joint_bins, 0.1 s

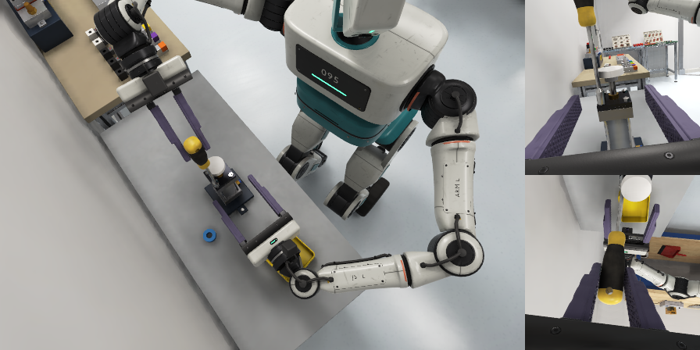R joints 122 50 -89 94 -46 66 -24, 485 -80 341, 22 74 -64, -96 29 0, 33. L joints 79 39 -91 82 -2 59 -100, 475 -17 171, -20 -98 0, -98 20 1, 90. Torso joints 245. Base. Camera 592 265 961, -23 -31 -92, -66 75 -9

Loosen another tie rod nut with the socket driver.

121 122 133 113 136 141 108 1 128 128 128 128 128 128 128 180 128 128 128 128
